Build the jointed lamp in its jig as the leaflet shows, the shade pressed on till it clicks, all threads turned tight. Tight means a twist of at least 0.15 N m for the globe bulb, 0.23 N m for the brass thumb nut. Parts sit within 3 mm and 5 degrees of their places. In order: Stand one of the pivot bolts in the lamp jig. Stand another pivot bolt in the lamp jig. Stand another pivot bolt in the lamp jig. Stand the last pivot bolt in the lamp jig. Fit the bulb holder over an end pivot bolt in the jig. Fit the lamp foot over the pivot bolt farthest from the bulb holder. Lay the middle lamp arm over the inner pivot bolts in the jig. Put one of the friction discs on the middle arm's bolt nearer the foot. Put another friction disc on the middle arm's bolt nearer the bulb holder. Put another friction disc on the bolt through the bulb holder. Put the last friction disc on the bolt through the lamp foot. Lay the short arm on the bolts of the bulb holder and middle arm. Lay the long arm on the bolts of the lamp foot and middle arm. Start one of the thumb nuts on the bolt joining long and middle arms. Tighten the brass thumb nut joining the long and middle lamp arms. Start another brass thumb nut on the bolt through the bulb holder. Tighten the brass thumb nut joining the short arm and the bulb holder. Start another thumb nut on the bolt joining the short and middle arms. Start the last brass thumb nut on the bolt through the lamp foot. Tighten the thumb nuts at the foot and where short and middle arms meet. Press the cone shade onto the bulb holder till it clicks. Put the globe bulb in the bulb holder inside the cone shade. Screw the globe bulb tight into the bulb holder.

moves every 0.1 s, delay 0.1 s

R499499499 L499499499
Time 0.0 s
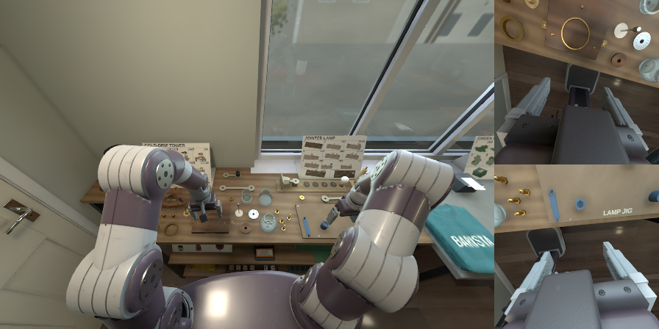C544 R597667336500600500600500510094e570558300 L457668341500600501599500510094e453554299 E495544

B501497499
B503489498
B506477496
B509466494
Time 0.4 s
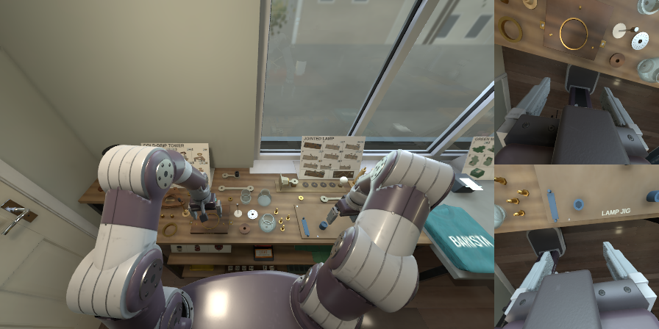C544 R598667337500600500600500510094e573558300 L458669342501600501599499510094e455554300 E495544

B512456492
B514448490
B515442489
B516439489
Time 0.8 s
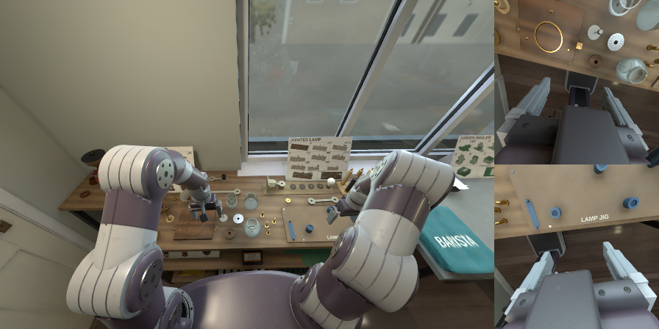C544 R597667336500600500600500510094e570558300 L457668341500600501599500510094e453554299 E495544

B516437489
B516437488
B516440488
B515445490
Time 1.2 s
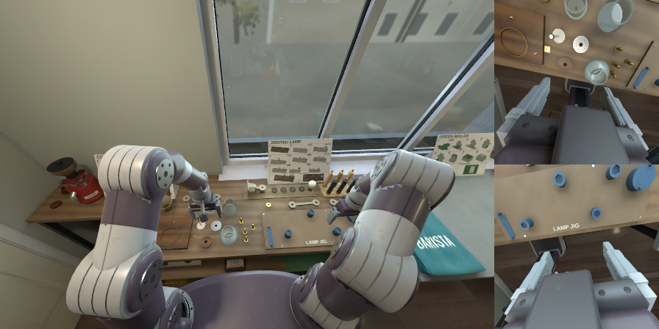C544 R597668336499600500600501510094e569558299 L456668341500600501599500510094e452554299 E495544

B513451491
B510460493
B508471495
B505482497
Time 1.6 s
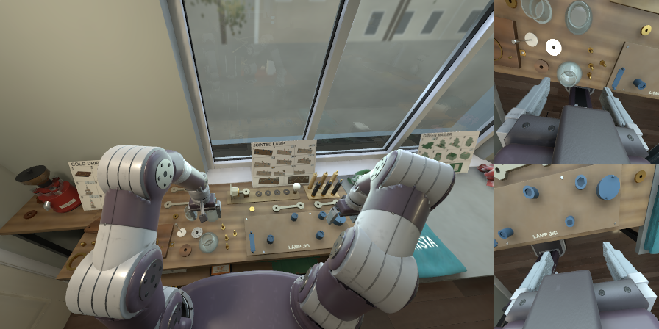C544 R596668336499600500599501510094e568558299 L455668341500600500599500510094e451554298 E495544

hold
hold
hold
hold
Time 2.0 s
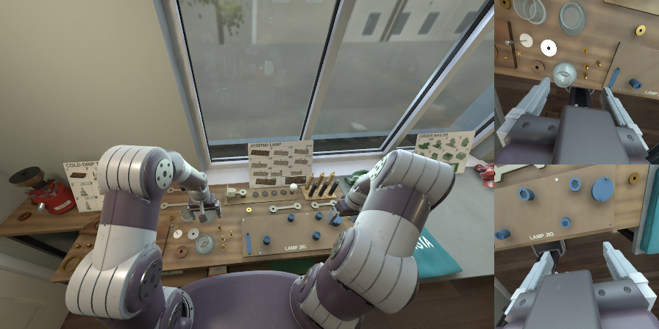C544 R597667336500600500599500510094e570558300 L456668341500600501599500510094e453554299 E495544

hold
hold
hold
hold
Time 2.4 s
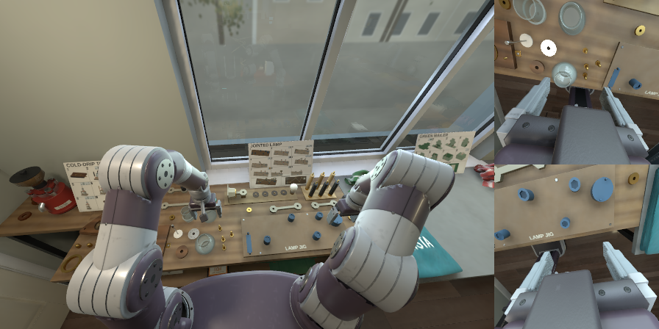C544 R597668336499600500600501510094e570558299 L456668341500600501599500510094e452554299 E495544

hold
E504508
E513525
E520541
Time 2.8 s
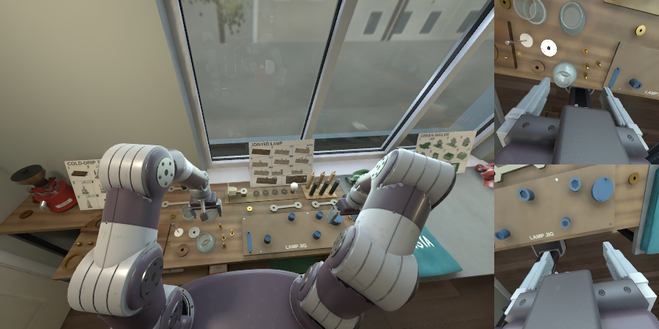C546 R599667335500600500600500508094e571558299 L458668342500600501600500508094e454554300 E496546

E520541
hold
hold
hold
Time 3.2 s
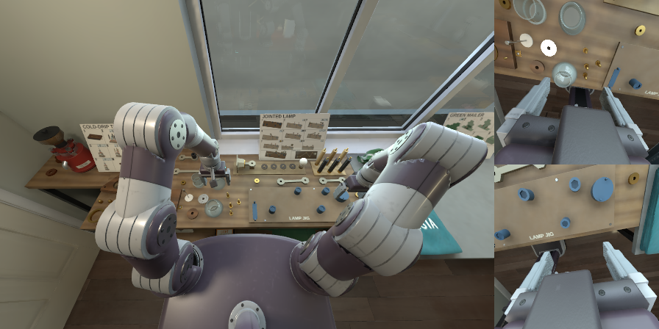C554 R606664330500600500600500502094e575555295 L466665346500600501600500502094e459551305 E500554

hold
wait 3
R499501499 L499501499
R499507499e500508500 L499507499e500508500
R499515499e500517500 L499516499e500517500
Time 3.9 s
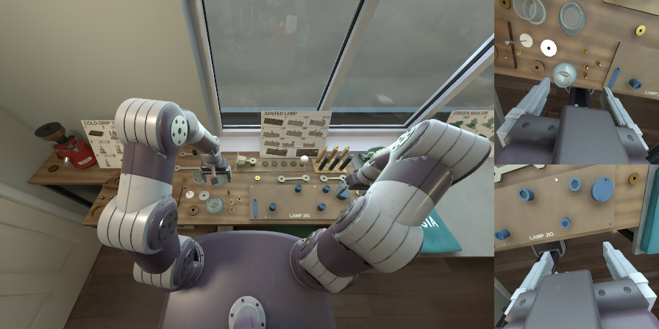C554 R606665330500600500600500501094e576556296 L466666347500600501600500501094e459552305 E500554

R499522499e500522500 L499522499e500522501
R499524499e502523502 L499524499e501523502
R499523499e502522502 L499523499e501523502
R499518499e499520499 L500519499e500520499
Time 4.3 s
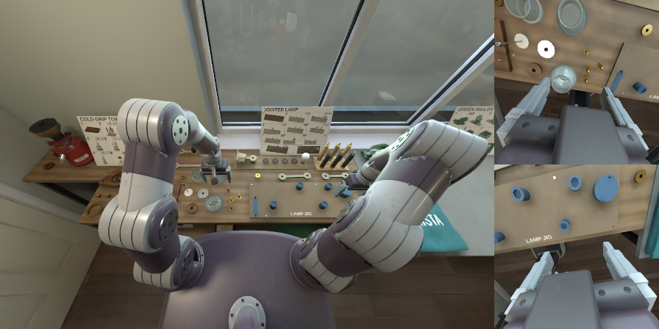C554 R606666329500600500600500501094e576557296 L466667346500600500600500501094e459553306 E500554

R500510499e497515497 L500511499e499514496
hold
R499499498 L499499498
hold
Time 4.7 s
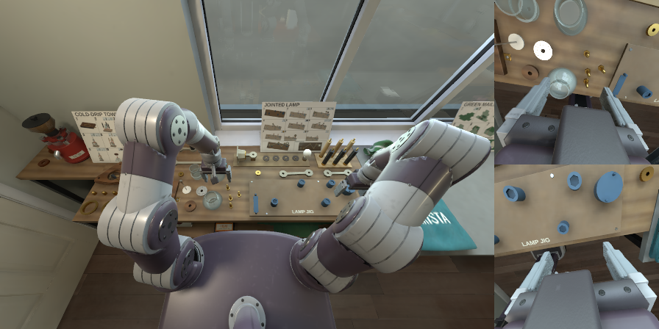C554 R606664329500600500600500501094e576555295 L466665347500600501600500501094e459551305 E500554

hold
L499500500
R495499500500500500460 L495500498
R486499502500500500460 L488499494
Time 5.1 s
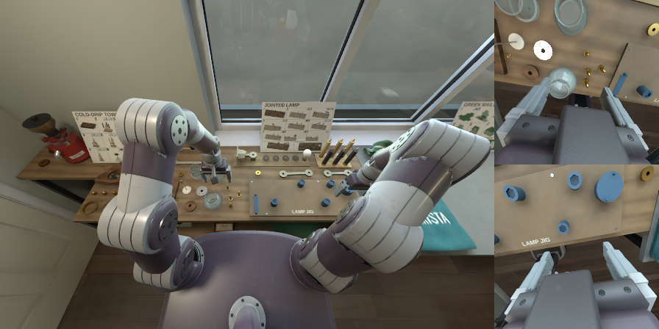C554 R606664329500600500600500501094e575555295 L466665346500600501600500501094e458551305 E500554

R473499504500500500460 L477499489
R460498507500500500468 L466499485
R451498509 L459500482
R447498510 L454500480
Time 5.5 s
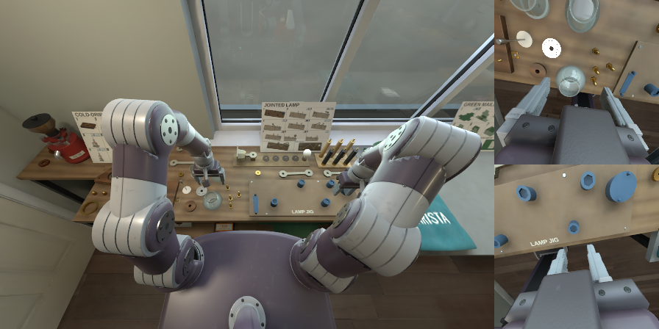C554 R593664332500600500600500501032e567553296 L455665342501600501600499501094e452549302 E500554

R446499510 L453500479
R445499510 L453499478
R445499510501500501500 L453499479
R446499510 L452500479
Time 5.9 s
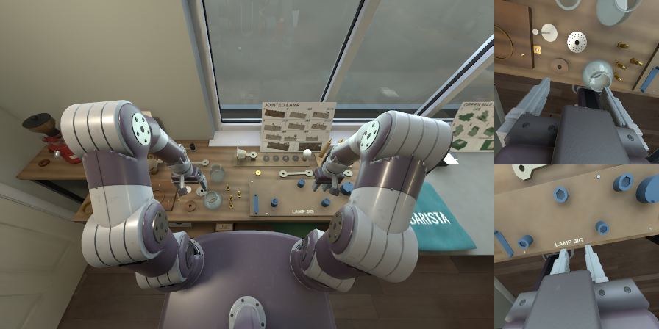C554 R570664336501600499600499501032e556551297 L436665333501600501600499501094e442548297 E500554

R446500510 L452501479499500501500
R445500510 L453502479
R445499510 L455505480
R445499511 L458510481
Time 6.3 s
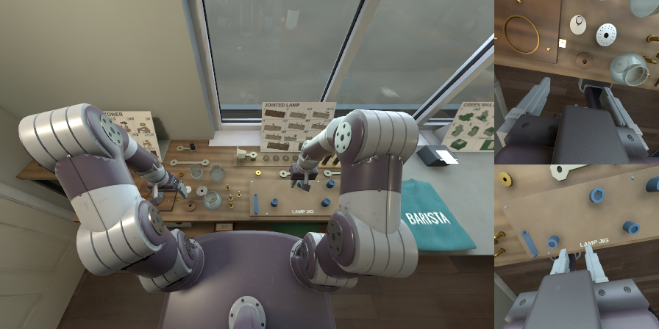C554 R547664341501600500600499501032e546552300 L415666325501600501600499501094e432548294 E500554

R446500511 L467513485
R446501510 L481514491
R446502510 L491510496
R446503510 L498505498
